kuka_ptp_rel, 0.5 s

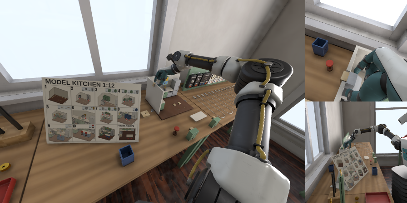R joints 0 115 83 134 -43 10, 528 -544 195, 11 39 -91, 96 -29 -1, 21, tips 15 23 124, 15 73 125, 7 44 66, -10 42 58, -22 41 52. Torso joints 199. Base. Head -45 30. Camera 145 -70 503, 51 -61 -61, -70 -71 13

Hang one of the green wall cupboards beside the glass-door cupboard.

PTP_REL {A1 0.71, A2 1.64, A3 -0.50, A4 1.42, A5 -1.26, A6 -0.29}
GRIP(22.0)
SET_index({index_x 0.0, index_y -1.1, index_z 0.0})
SET_middle({middle_x 0.0, middle_y 0.3, middle_z 5.5})
SET_ring({ring_x 0.2, ring_y -0.3, ring_z 4.9})
SET_little({little_x -0.3, little_y -0.3, little_z 2.8})
